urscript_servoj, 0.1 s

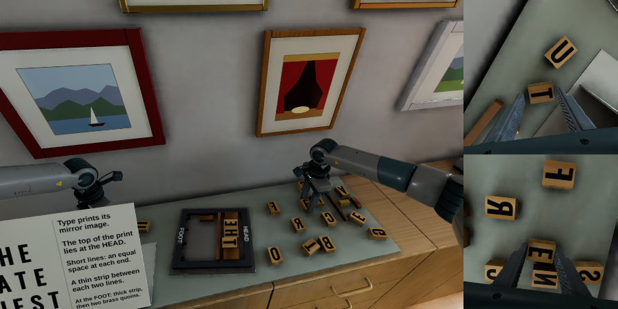R joints 62 53 -75 85 -106 80 -57, 645 -423 37, 0 0 -100, 100 -4 0, 49. L joints 91 40 -118 88 -90 61 0, 664 294 58, 0 0 -100, -74 -67 0, 61. Torso joints 896. Base. Camera 166 -18 720, 77 -16 -62, -20 -98 0
servoj([1.0760, 0.9303, -1.3087, 1.4773, -1.8543, 1.3887, -1.0015]) # right
rq_move(158) # right
servoj([1.5810, 0.6985, -2.0659, 1.5410, -1.5628, 1.0717, 0.0061]) # left
rq_move(133) # left
set_torso([0.896])
set_base([0.000, 0.000, 0.0000])

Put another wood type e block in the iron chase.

servoj([1.0827, 0.9330, -1.3063, 1.4814, -1.8498, 1.3973, -1.0017]) # right
rq_move(174) # right
set_base([0.000, 0.000, 0.0002])
